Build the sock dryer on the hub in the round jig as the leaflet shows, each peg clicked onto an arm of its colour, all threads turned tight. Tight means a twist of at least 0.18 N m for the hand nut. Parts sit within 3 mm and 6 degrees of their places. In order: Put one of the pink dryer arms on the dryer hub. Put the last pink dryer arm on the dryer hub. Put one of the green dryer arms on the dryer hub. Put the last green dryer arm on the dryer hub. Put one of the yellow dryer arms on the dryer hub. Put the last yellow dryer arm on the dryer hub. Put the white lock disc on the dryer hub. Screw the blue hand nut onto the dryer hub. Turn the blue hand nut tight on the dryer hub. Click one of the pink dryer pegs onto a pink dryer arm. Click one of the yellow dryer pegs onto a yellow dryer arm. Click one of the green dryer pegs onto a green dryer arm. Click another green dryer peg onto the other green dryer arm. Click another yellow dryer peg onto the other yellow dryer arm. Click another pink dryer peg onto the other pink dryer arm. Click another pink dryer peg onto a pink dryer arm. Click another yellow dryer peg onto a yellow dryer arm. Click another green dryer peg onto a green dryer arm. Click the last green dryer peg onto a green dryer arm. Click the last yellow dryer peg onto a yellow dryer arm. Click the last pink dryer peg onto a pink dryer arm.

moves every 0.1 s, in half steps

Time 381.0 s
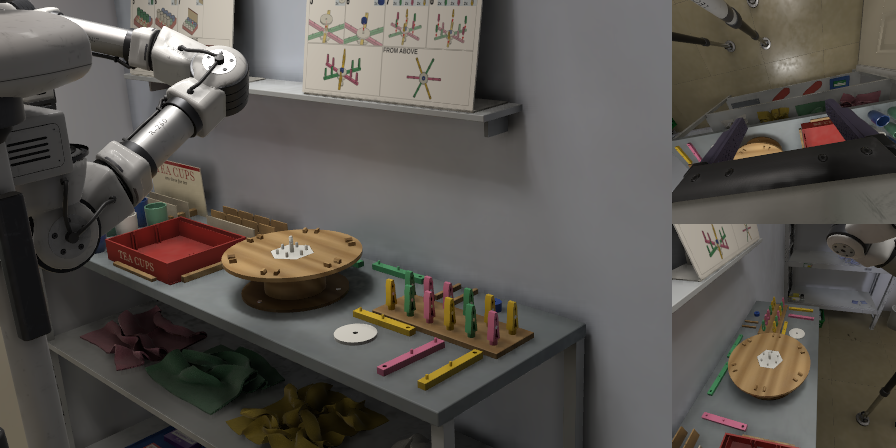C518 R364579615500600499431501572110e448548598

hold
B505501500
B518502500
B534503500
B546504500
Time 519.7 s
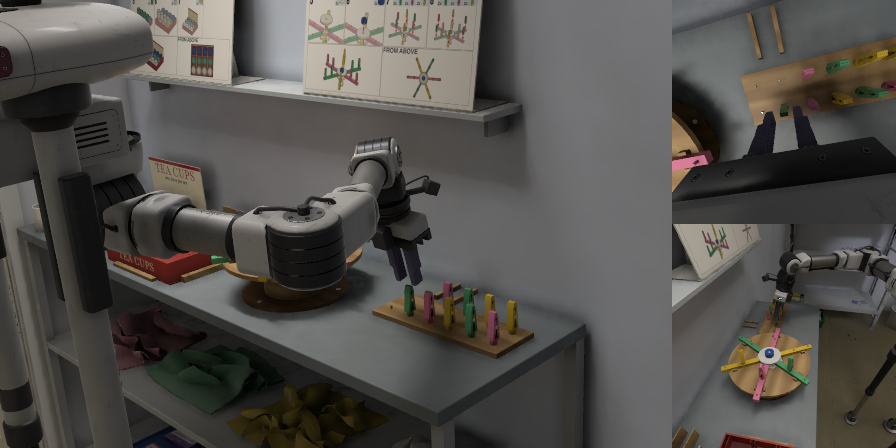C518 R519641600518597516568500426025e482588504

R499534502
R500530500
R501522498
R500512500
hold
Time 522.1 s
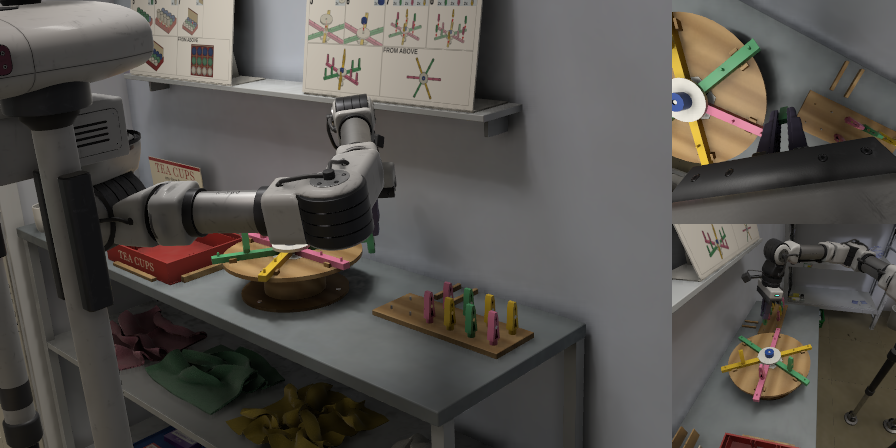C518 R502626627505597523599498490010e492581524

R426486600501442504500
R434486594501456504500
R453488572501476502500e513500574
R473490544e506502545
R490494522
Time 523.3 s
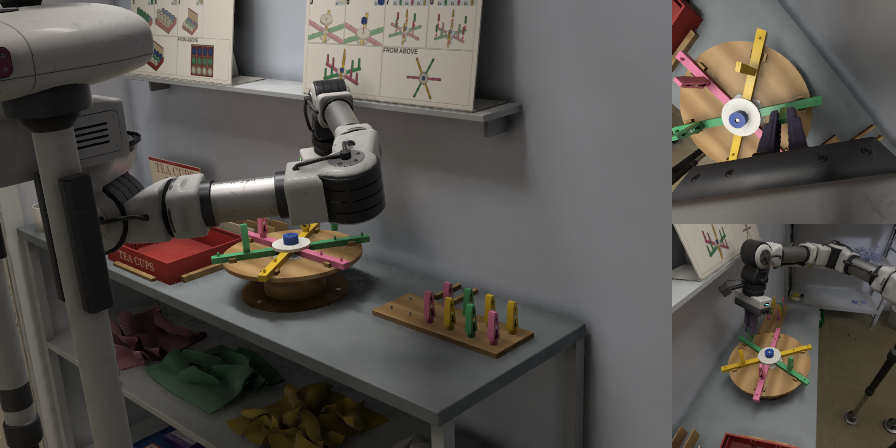C518 R487622648495597523598500522010e497581546

R499510502
R499512502
R499512502
R500512500
R500512500
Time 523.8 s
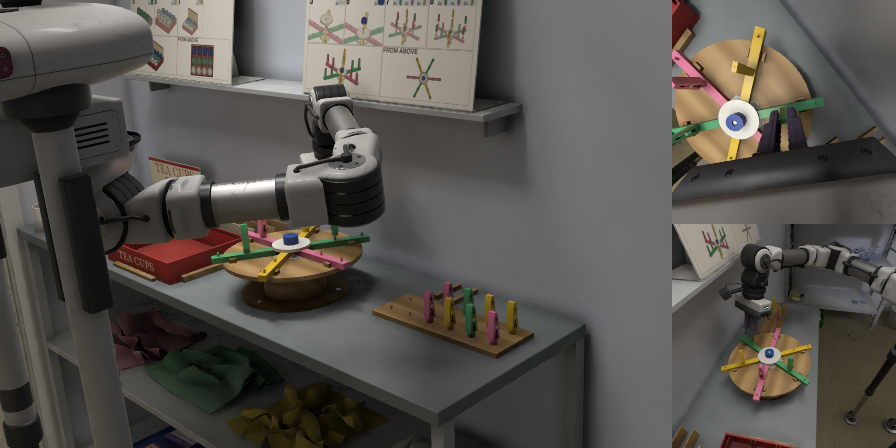C518 R487625648495597523598500522010e497582546

R500514500
R500516500
R500518500
R500520500
hold
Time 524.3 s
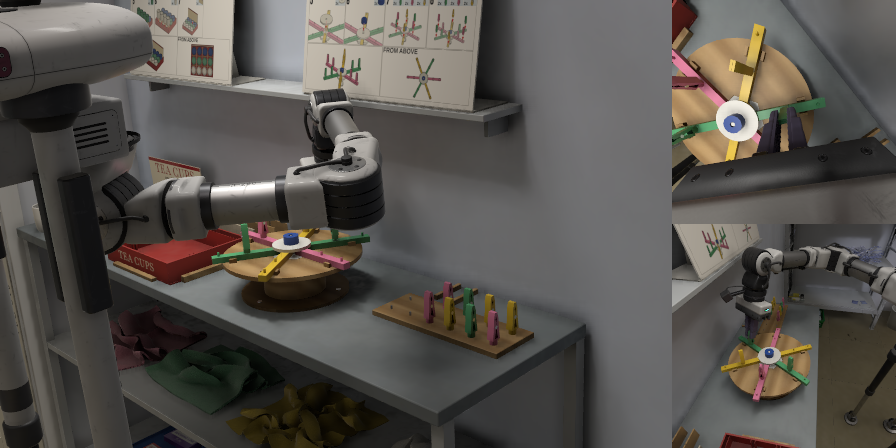C518 R487627648495597524598499522010e497583545

hold
hold
R500500500
R500494500
R500492500
R500492500
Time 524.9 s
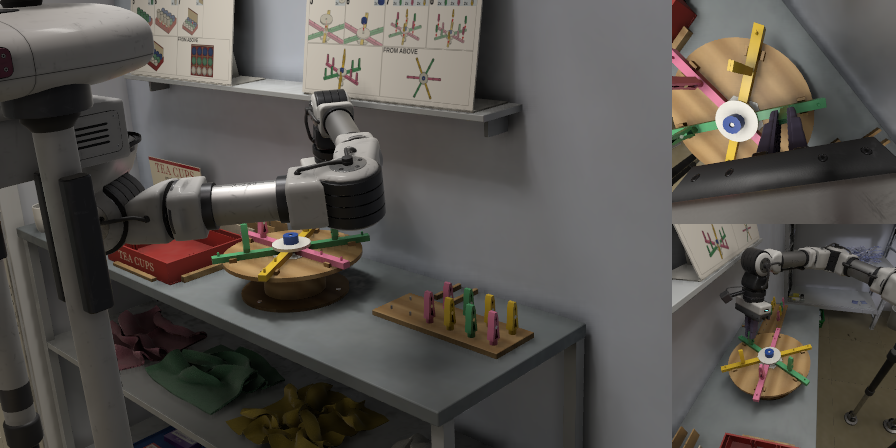C518 R487627648495597523598500522010e497583546

hold
hold
hold
R500504500
R500508500500500500515
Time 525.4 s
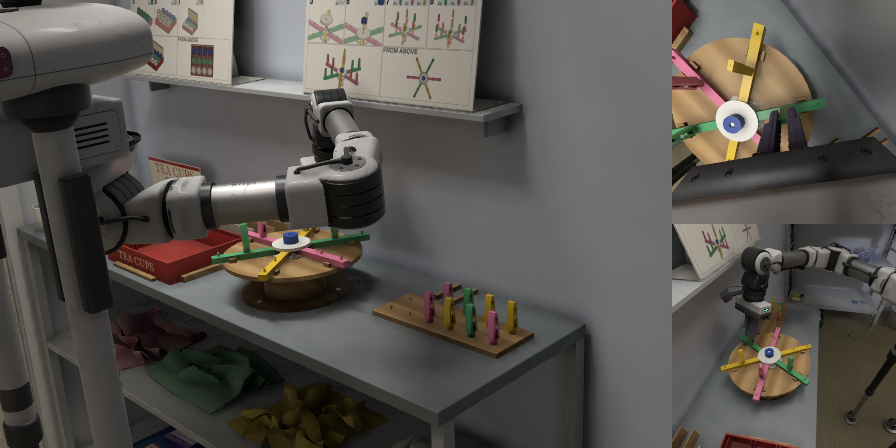C518 R487627648495597523598500522010e497583546

hold
hold
hold
hold
hold
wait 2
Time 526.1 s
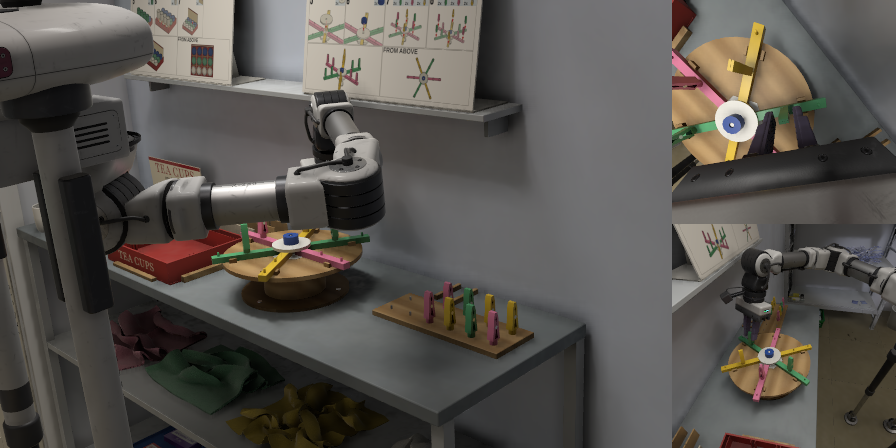C518 R487627648495597523598500522025e497583546

R500484500
R501470498
R502468484502498499500
R506478464505498495500
R517490430510504486500
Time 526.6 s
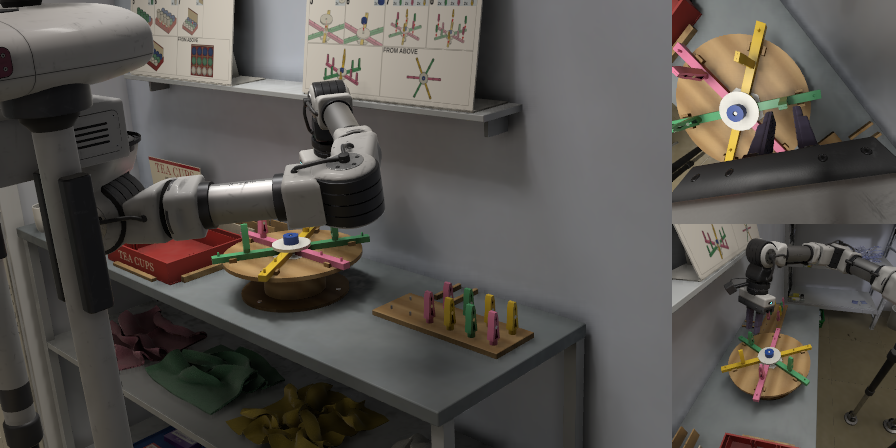C518 R488622644497597526597497522025e496581542

R529498402514514479500
R543504383508530486500
R554504380502544499500
R571506387498556508500
R581508394497562512500e460510420
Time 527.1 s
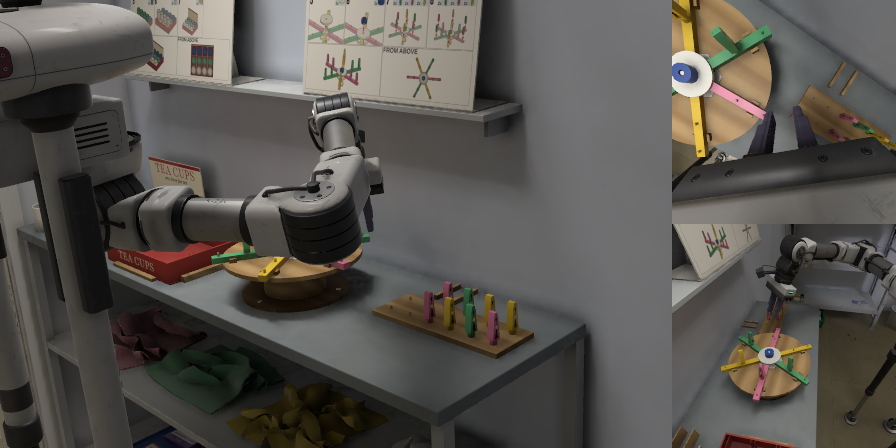C518 R502622615512595528599491488025e487582512

R589512402499566512500
R594516408499568512500
R596524410497568510500
R593532412497564510500
R585546418500550506500
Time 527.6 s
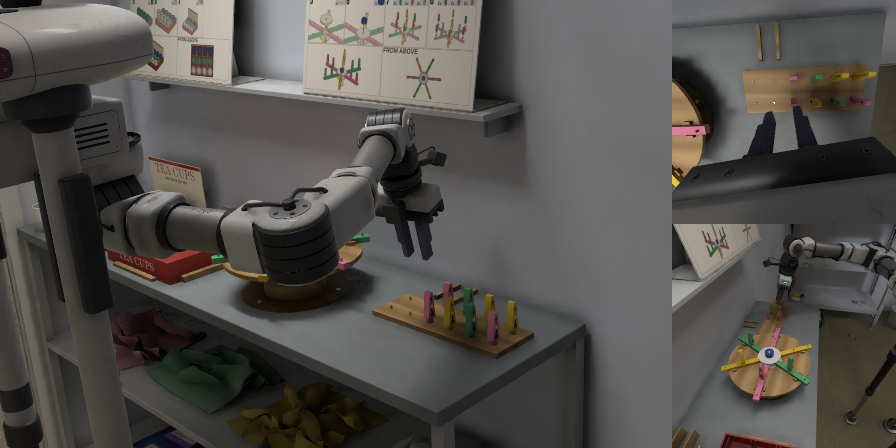C518 R525628592516597518577499436025e480584500

R574556427499536502500
R548554453500520500500
R523542475500508500500
R506526493
R502512499
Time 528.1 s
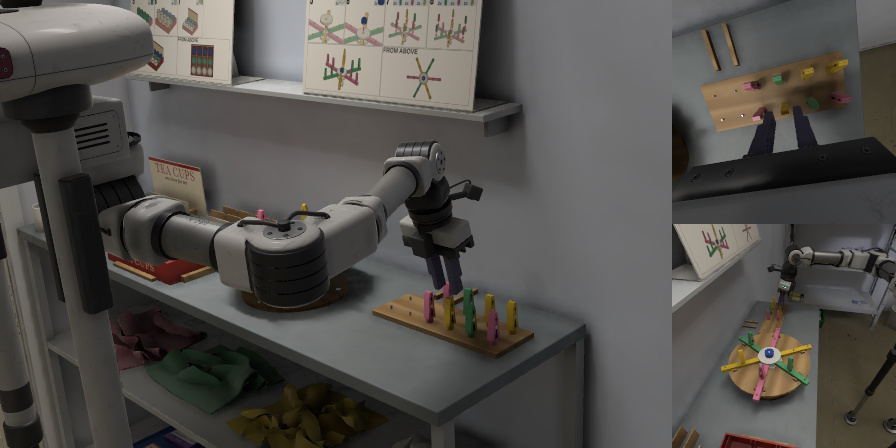C518 R534639583517597517568500427025e477589497

hold
hold
R500500500
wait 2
R500510500
R500520500
R500532500500502500500
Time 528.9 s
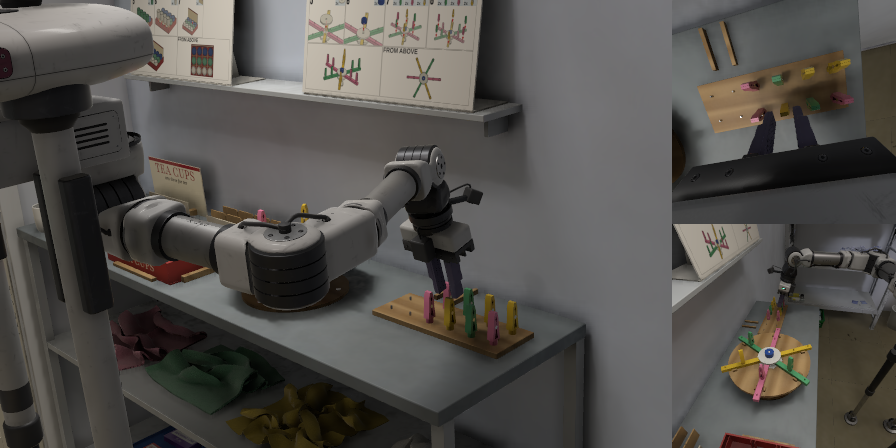C518 R534641583518597516568500427025e477591497

R502536501
R500532500
R500522500
R500510500
R500504500
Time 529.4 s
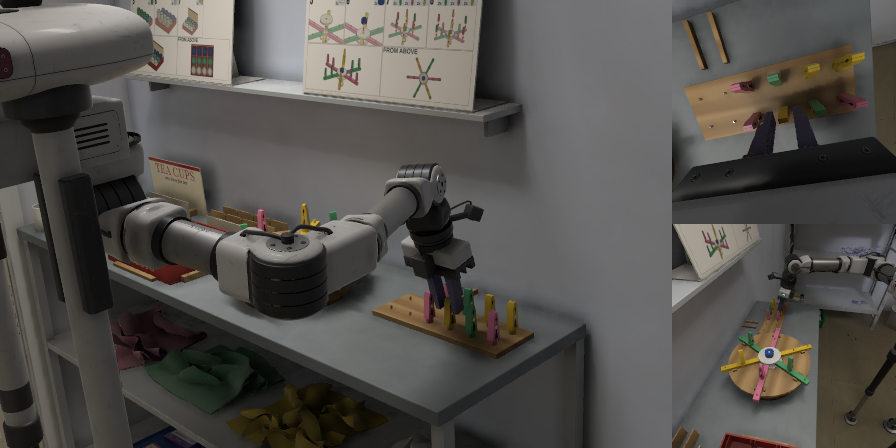C518 R534647583518597516567500426025e476594497

hold
R500500500498500499474
hold
hold
hold
hold
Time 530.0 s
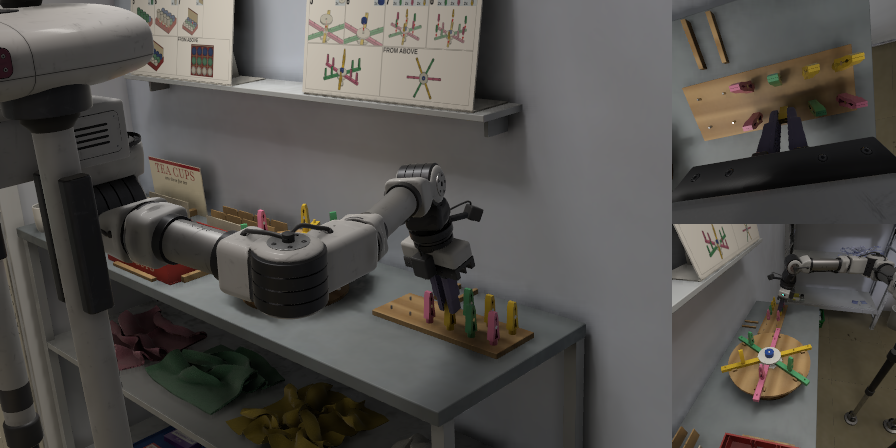C518 R534648583518597516567499426010e477593497

hold
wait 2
R500484500
R498462501500496500500
R493428504498484501500e507468506
R481402509493466502500
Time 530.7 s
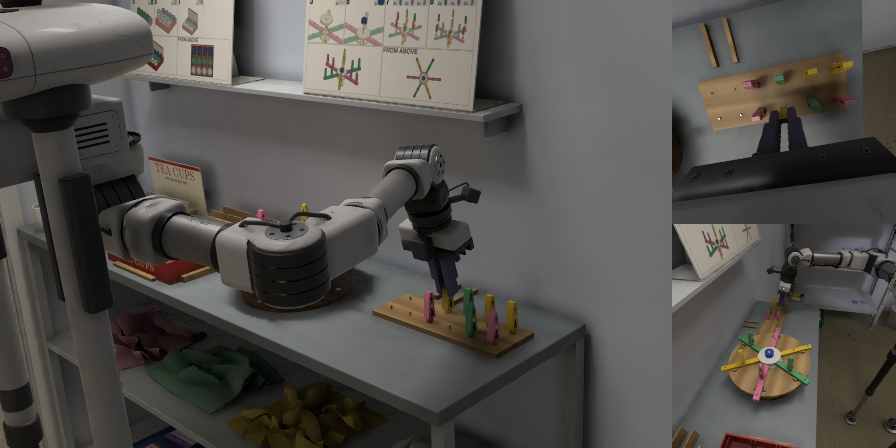C518 R533638584517597516573499431010e477590497

R461394520491446504500
R439404533489430503500
R420426542488418505500
R408448547488412505500
R403466550492408506500
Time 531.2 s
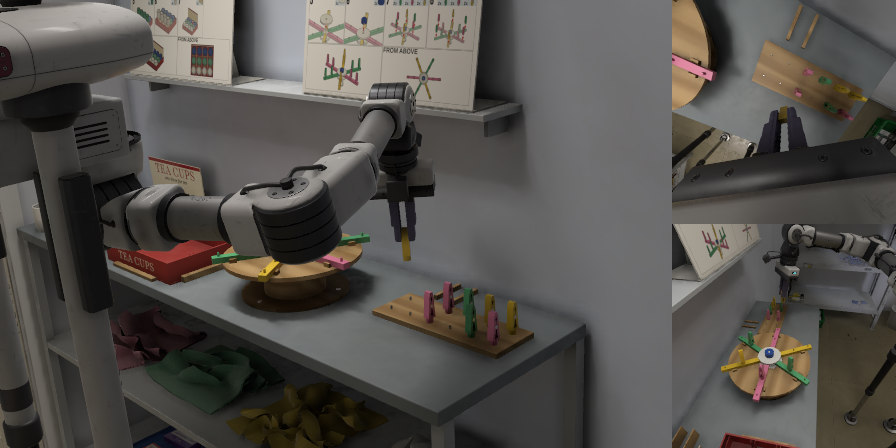C518 R515618593504599513600497491010e480578502

R403478552494408507500
R401488551498408508500e527514543
R400492553500408508500
R398496555504408509500
R395498556506410510500e525492551
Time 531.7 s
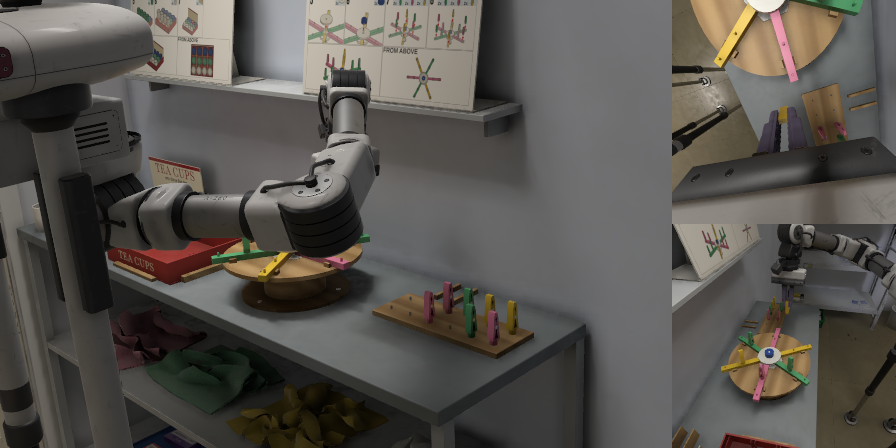C518 R490615606488599510575503567010e487580513

R391504557507416510500e524488555
R390508559510424509500
R390516561510442507500
R397522556507462506500
R427526540503482503500
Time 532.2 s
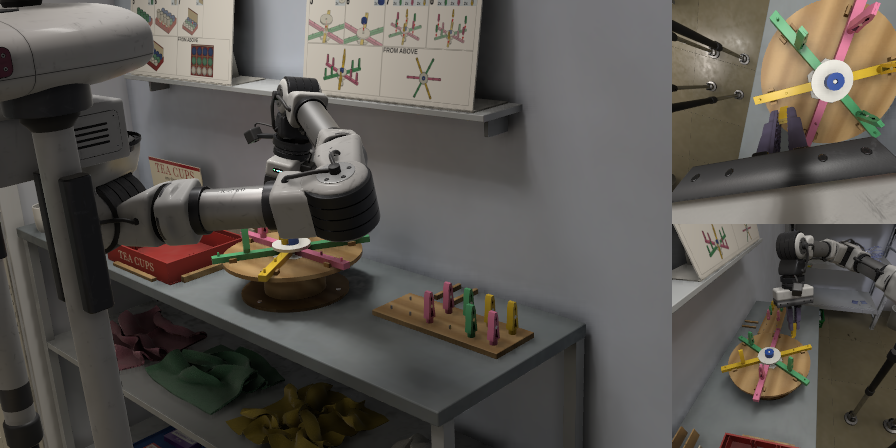C518 R465617619478597507533501595010e494581529

R461528522
R485520510502500501500
R495512505
hold
hold
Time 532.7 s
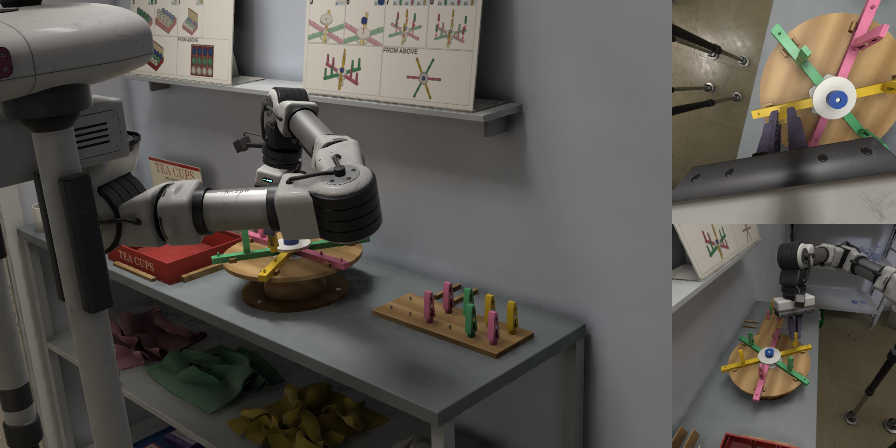C518 R459622623477597507530500595010e495583533

hold
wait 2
R500504500
R500510500
R502514501
R502514501
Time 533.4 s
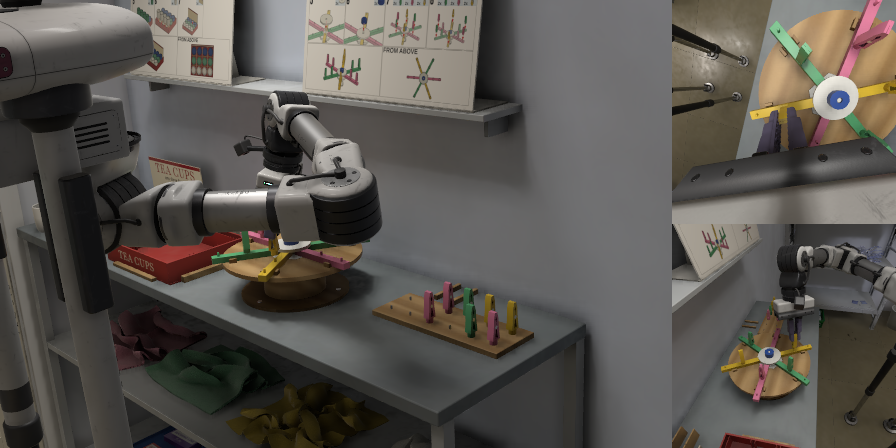C518 R460624623477597507530500595010e495583533

R500512500
R500510500
R500512500
R500514500
R500516500
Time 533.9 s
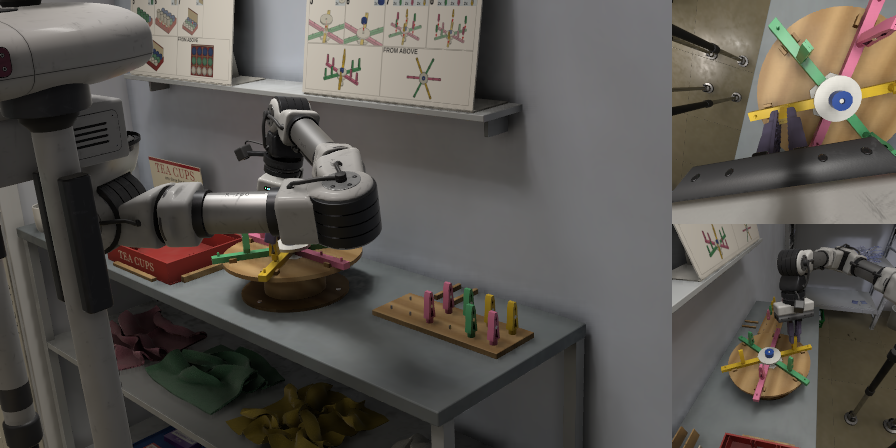C518 R459626623477597508530500595010e495585532

R500518500
R502516501
hold
hold
R500500500500500500500
R500492500
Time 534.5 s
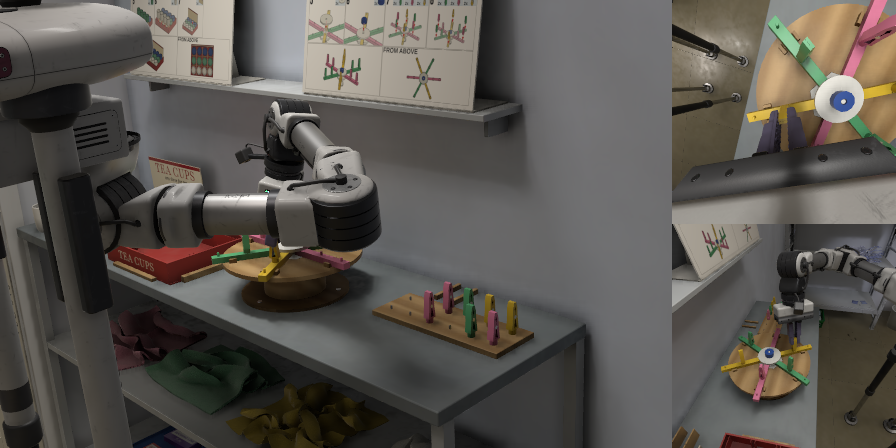C518 R459627623477597507530500595010e495586532

R500490500
hold
hold
hold
hold
R500504500
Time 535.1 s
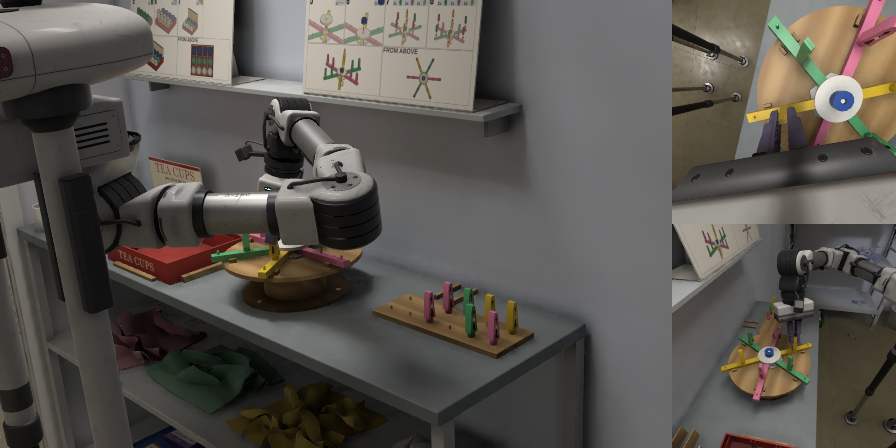C518 R459626623477597507530500595010e495585532

R500508500500500500515
hold
hold
hold
hold
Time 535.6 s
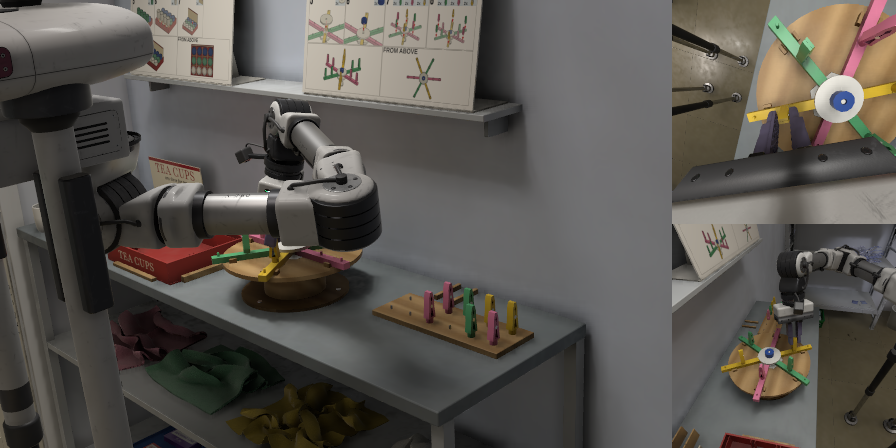C518 R459627623477597507530500595016e495585532

hold
hold
hold
R500484500
R502464499
R512436493498510499500
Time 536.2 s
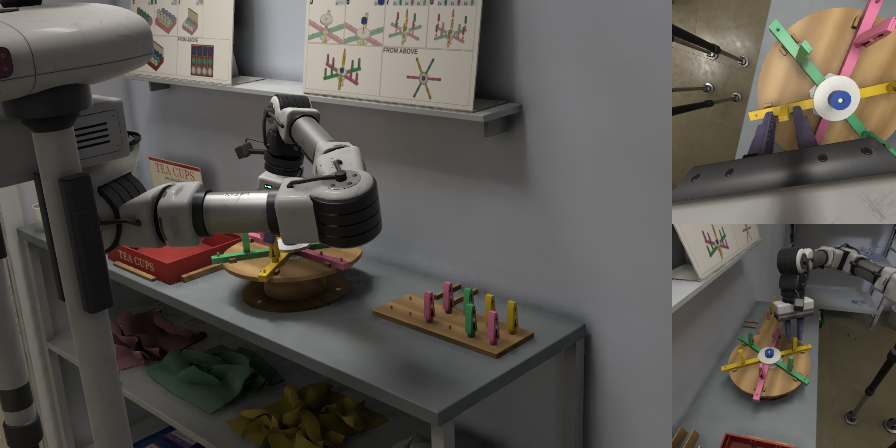C518 R460624623477597507530500595025e495584532

R529420485497524497500
R560426471493546494500
R588446458490566493500
R603468452490582493500
R603482452492588492500
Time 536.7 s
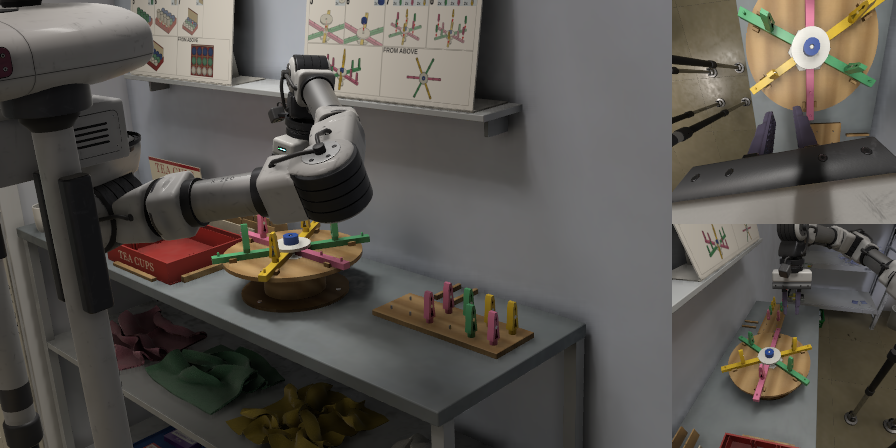C518 R476608615485598510568503573025e490571522

R600494453494592492500
R600500455498594493500
R598510455500594492500
R596518454502594492500
R593530455506592493500
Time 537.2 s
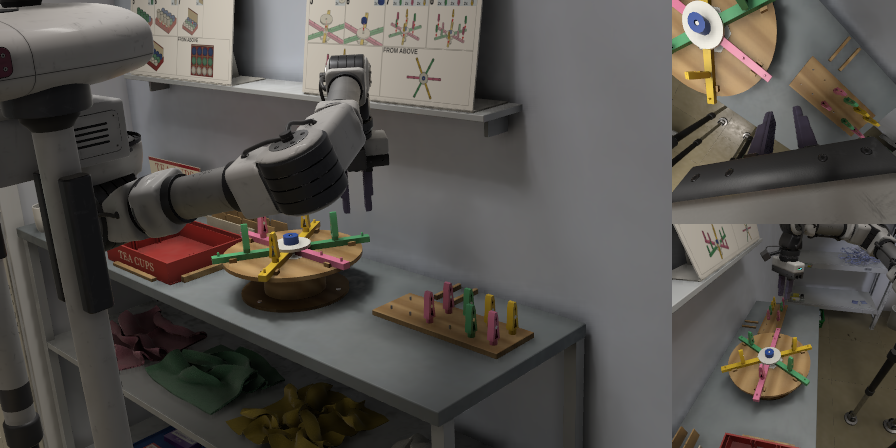C518 R501609603501599513600499499025e482564509

R593544457510590494500
R588564460512586495500
R581580464514580496500
R566596471511562497500
R550600477509542498500
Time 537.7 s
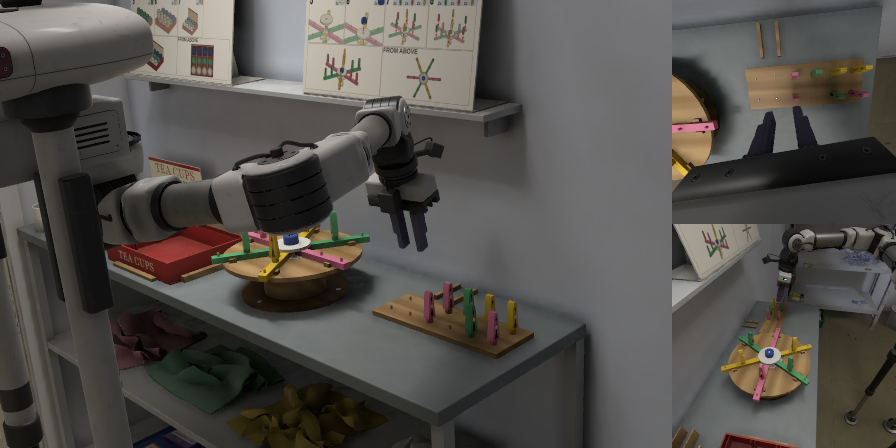C518 R522626593515598516575499433025e478570501

R528582487504522499500
R511556497
R502530501
R500514500
R500504500
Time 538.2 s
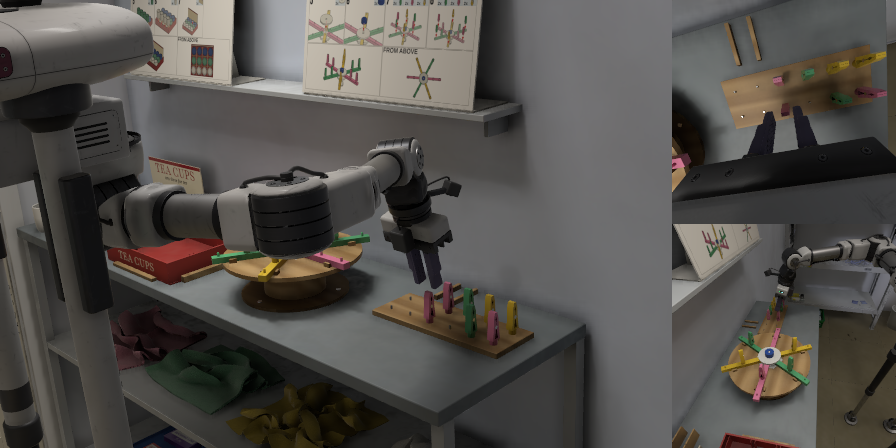C518 R526639592517597516568500426025e479576500

hold
hold
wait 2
R500510500
R500520500501500498500
R500532500
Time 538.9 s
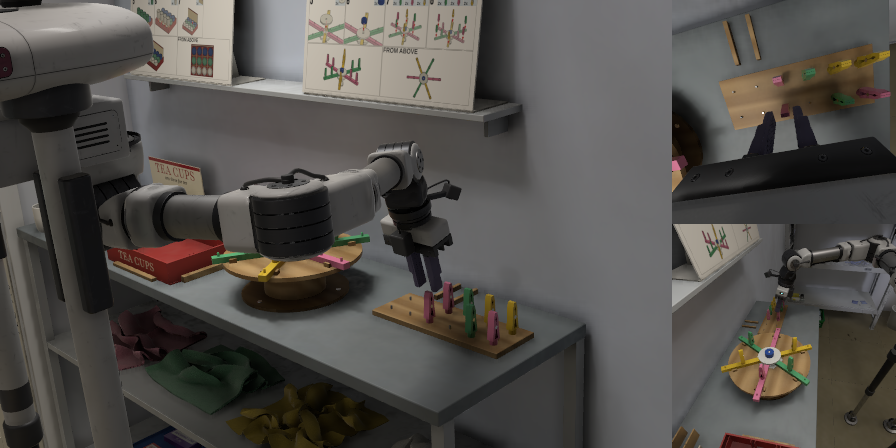C518 R526641592517597516568500427025e479577500

R500534500
R500530500
R500522500
R501512498
R500504500
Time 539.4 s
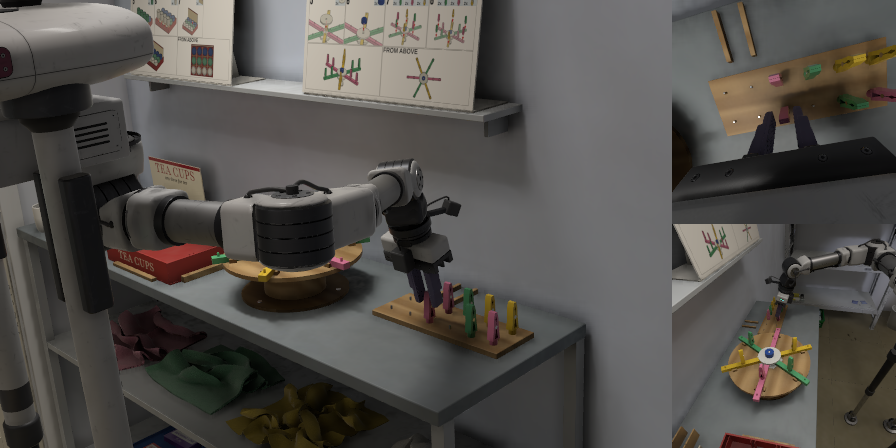C518 R526648592518597517568500427025e479580500

hold
R500500500500502500474
R500500500
R500500500500500500500
hold
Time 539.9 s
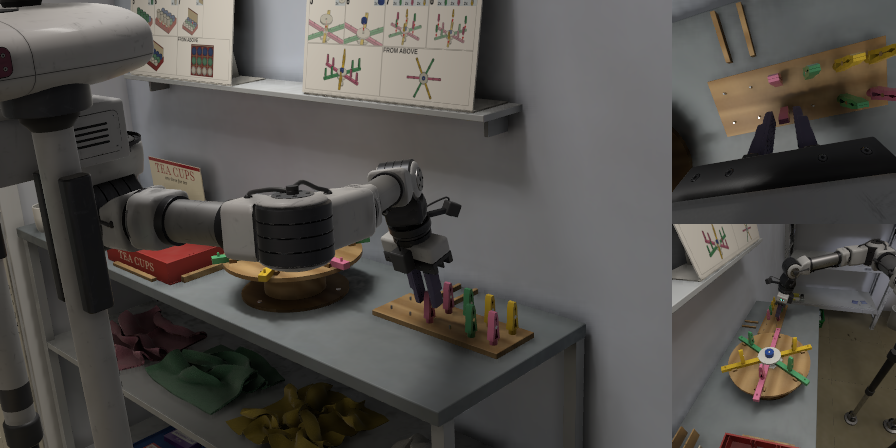C518 R526648591518597516567500426025e479580500

hold
hold
hold
hold
R500486500
R498466499
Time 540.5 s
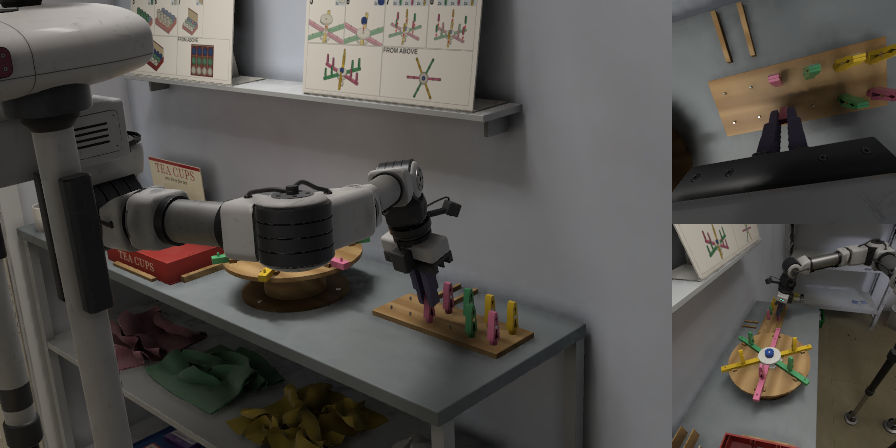C518 R526647592518597517568500426010e479580500

R495434503
R490410507
R476394520
R457394534
R436414553
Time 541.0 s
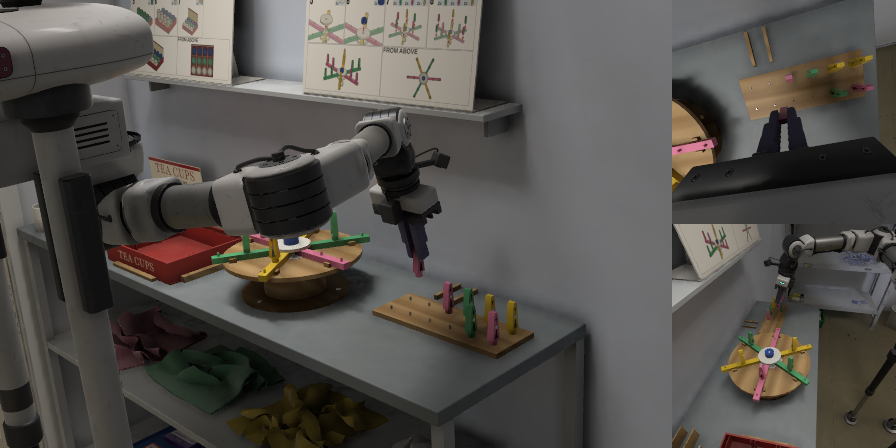C518 R522625595519597516567500426010e478568501

R419438567
R406464576
R401480580
R400494582e531480567
R403504581e532484573
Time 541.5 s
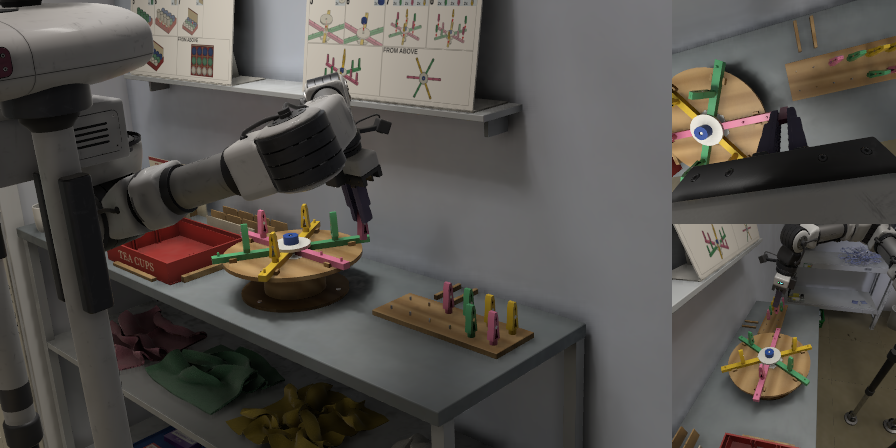C518 R499616614519597516567499426010e483558515

R409516574
R420522565
R446524543501500502500
R473524522
R492518506
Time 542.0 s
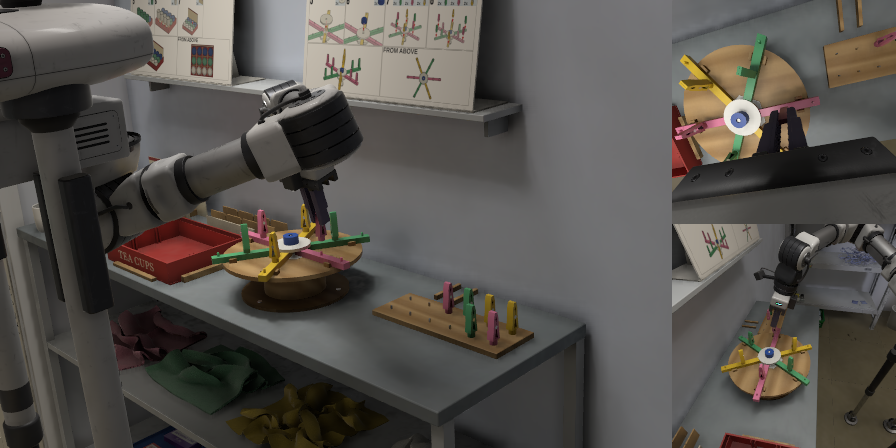C518 R482620627518597516567500426010e489556530

R497510503
hold
hold
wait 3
R501506498
R501510498
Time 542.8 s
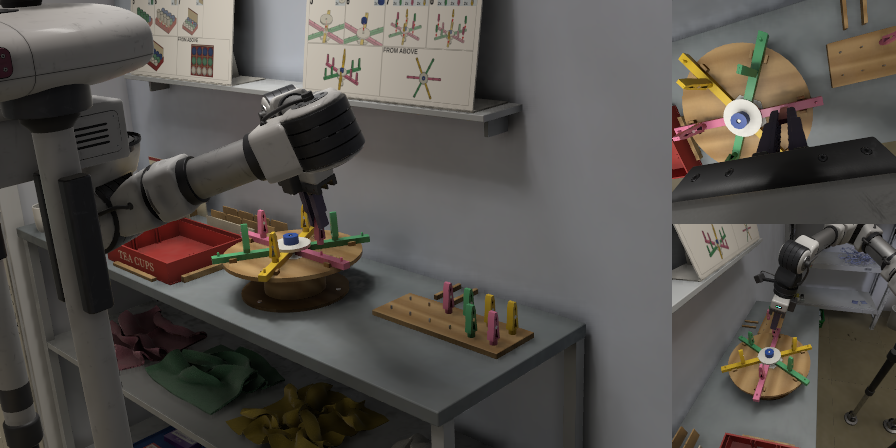C518 R482622628518597516567500426010e489557530

R501514498500498500500
R502514501
R502512501
R500512500
R500512500
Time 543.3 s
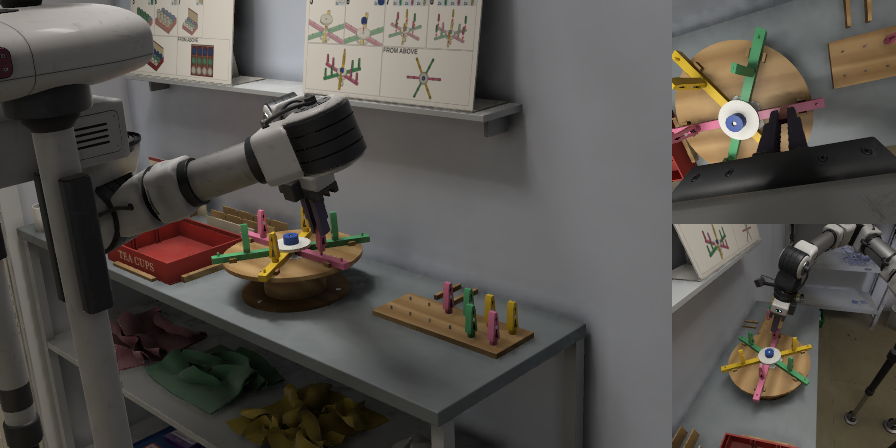C518 R482625627517597516568500427010e490559530

R500514500
R500516500
R500518500
R500516500
hold
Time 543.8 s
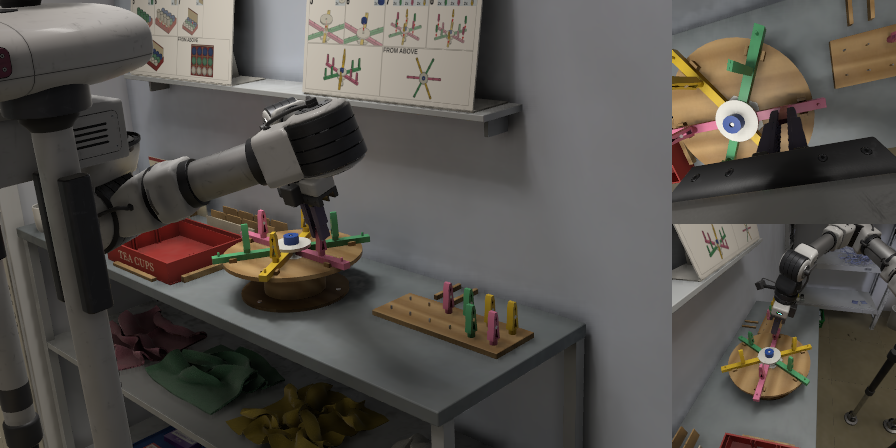C518 R482627627518597517568500427010e490559530

hold
R500500500
R500492500
R500490500
hold
hold
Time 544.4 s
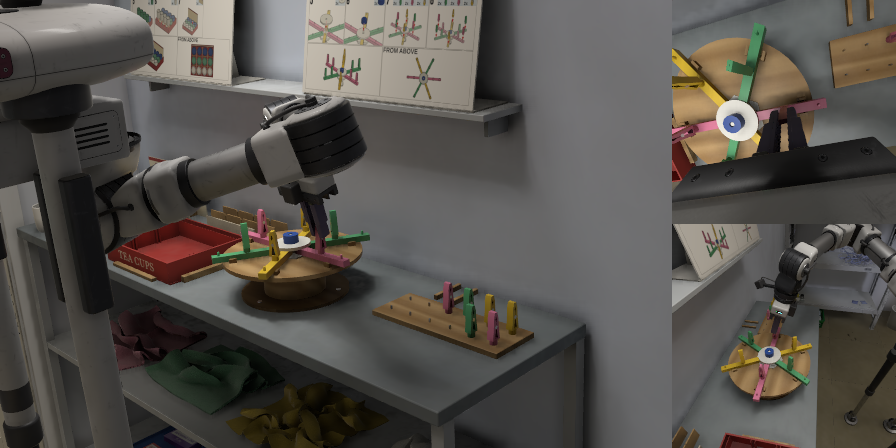C518 R482626627517597516568500427010e490559530

hold
hold
R500504500
R502508501500500500515
hold
hold
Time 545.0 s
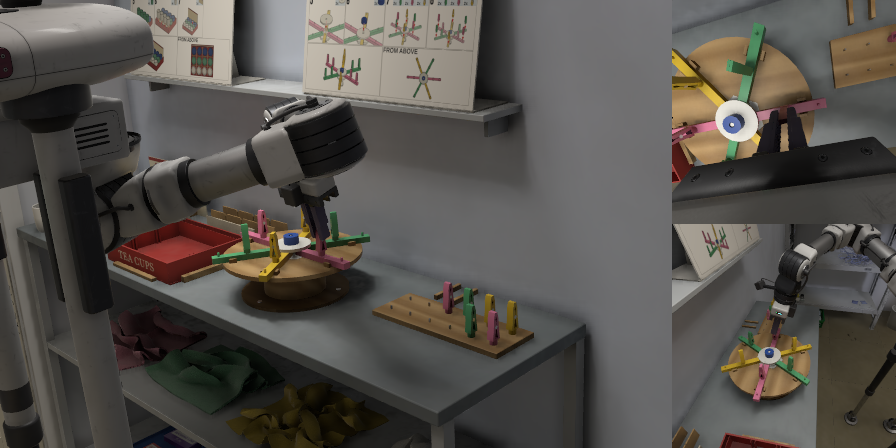C518 R482627627517597516568500427010e490559530

R500500500
hold
hold
hold
hold
R500484500
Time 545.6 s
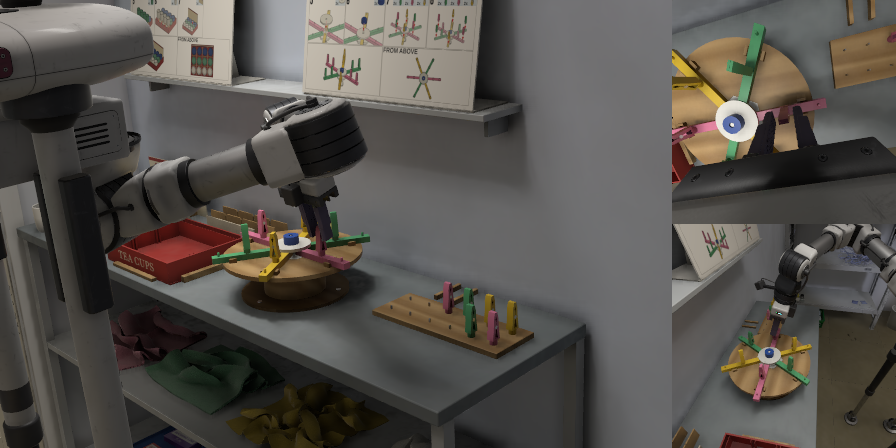C518 R482627627517597517568500427025e490559530

R500466500
R503446497501500498500
R510442488503500497500
R536456468505500495500
R564480447506500493500
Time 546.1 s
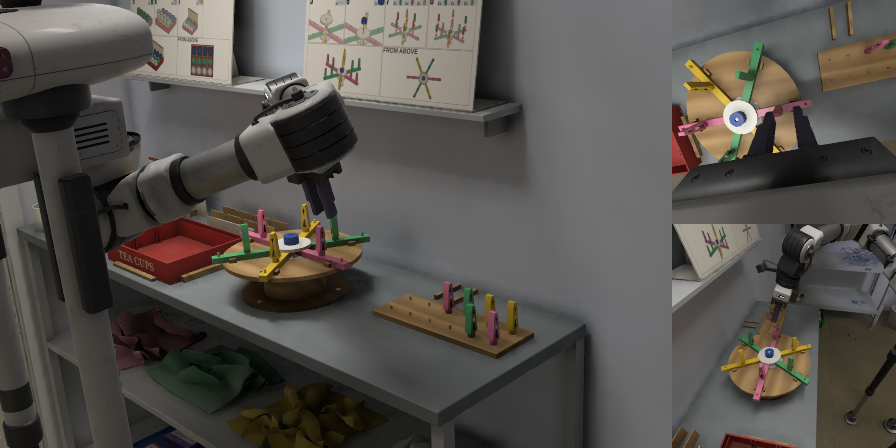C518 R486616623520596519568500427025e487555525

R591502434
R608514433
R617526437
R620534442498500501500
R618544450495500503500
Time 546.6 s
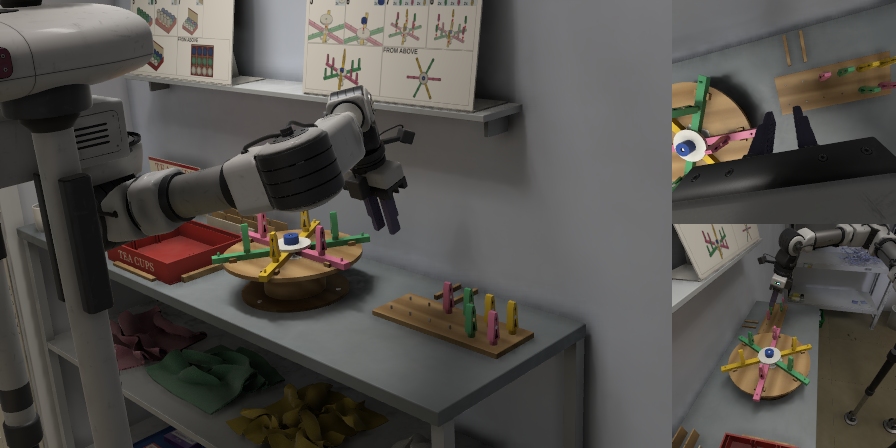C518 R514621607520596519568501427025e482564509

R614554455495500503500
R601566464495500503500
R585574472497502503500
R552564483
R525546492
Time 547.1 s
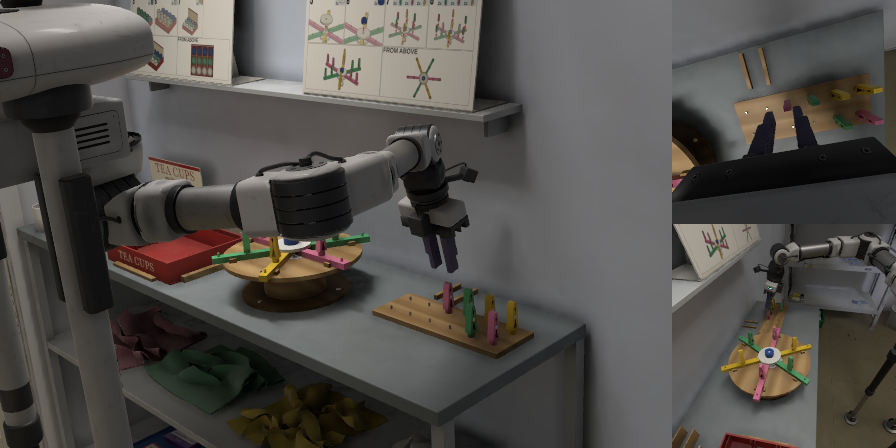C518 R535637600517597517568501426025e485574509

R508524500
R501512502
R499506502
hold
hold
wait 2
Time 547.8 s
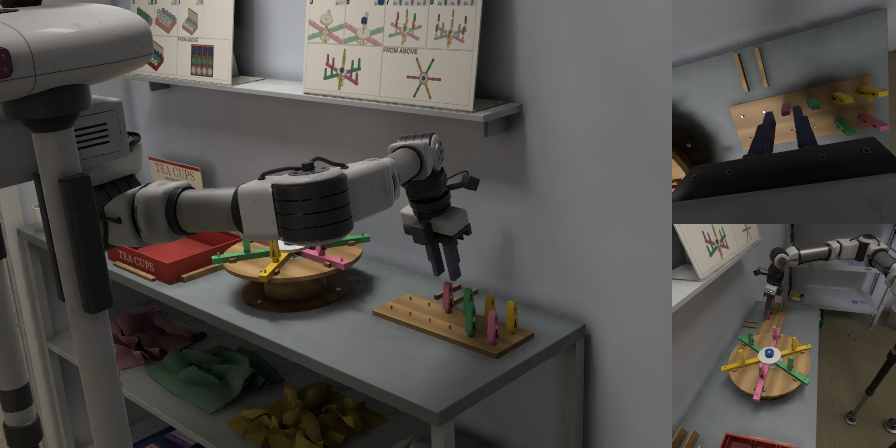C518 R535640600518597517568500426025e485576510

R500508500
R500520500498500499500
R502530501
R502534501
R501530498
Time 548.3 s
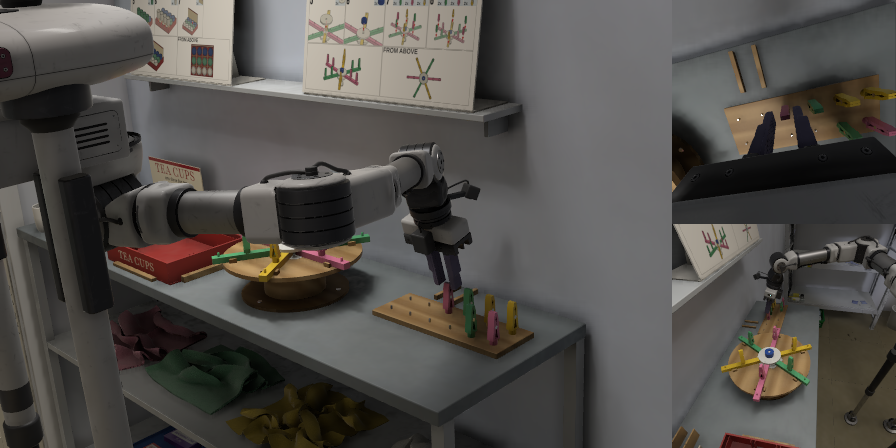C518 R536645600518597516568500426025e486578510

R501522498
R500512500
hold
R500500500
R500498500500500500474
